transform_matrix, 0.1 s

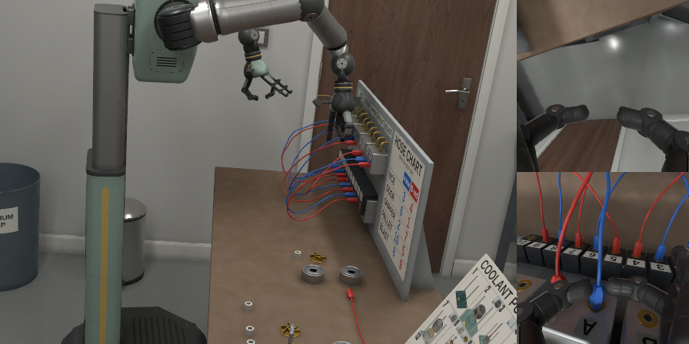R 614 -148 221, 6 -26 -96, 2 96 -26, 12, tips 0 -19 128, 23 78 145, 0 11 130, -23 77 145. L 436 254 236, 27 -14 -95, -82 48 -31, 26, tips 0 23 129, 23 -101 131, 0 -21 130, -23 -102 129. Base. Camera -114 -2053 818, 22 91 -34, 97 -20 9
right matrix: -0.998 0.021 0.057 0.614 0.005 0.965 -0.264 -0.148 -0.060 -0.263 -0.963 0.221; gripper: 0.012; thumb: 0.000 -0.019 0.128; index: 0.023 0.078 0.145; middle: 0.000 0.011 0.130; ring: -0.023 0.077 0.145
left matrix: -0.503 -0.821 0.271 0.436 -0.864 0.482 -0.144 0.254 -0.013 -0.306 -0.952 0.236; gripper: 0.026; thumb: 0.000 0.023 0.129; index: 0.023 -0.101 0.131; middle: 0.000 -0.021 0.130; ring: -0.023 -0.102 0.129
base: 0.000 0.000 0.000

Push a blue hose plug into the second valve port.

right matrix: -0.998 0.024 0.056 0.586 0.008 0.964 -0.264 -0.138 -0.060 -0.263 -0.963 0.241; gripper: 0.021; thumb: 0.000 -0.024 0.128; index: 0.023 0.086 0.141; middle: 0.000 0.018 0.130; ring: -0.023 0.085 0.141
left matrix: -0.503 -0.821 0.272 0.435 -0.864 0.481 -0.145 0.254 -0.012 -0.308 -0.951 0.237; thumb: 0.000 0.023 0.128; index: 0.023 -0.104 0.128
